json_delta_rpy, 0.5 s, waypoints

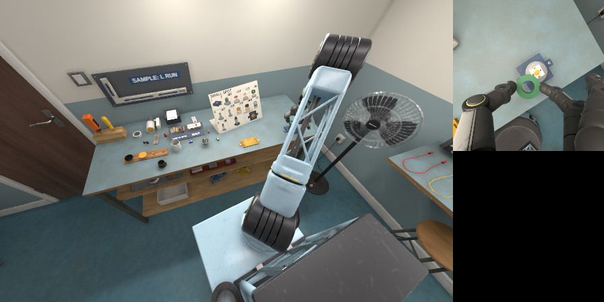R 563 -646 114, 22 -21 -95, -69 -72 0, 44, tips 0 -36 176, 30 112 166, 0 32 178, -30 112 167. Base. Camera 8 170 857, 55 -27 -79, -43 -90 0

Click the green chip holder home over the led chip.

{"arm": {"position": {"x": -3.4, "y": -26.7, "z": -7.3}, "rotation": {"roll": -0.5, "pitch": -0.3, "yaw": -2.4}, "grip": 0.19, "thumb": {"thumb_x": 0.0, "thumb_y": 2.9, "thumb_z": -0.8}, "index": {"index_x": 0.0, "index_y": 0.1, "index_z": -0.1}, "middle": {"middle_x": 0.0, "middle_y": -3.7, "middle_z": -0.8}}}
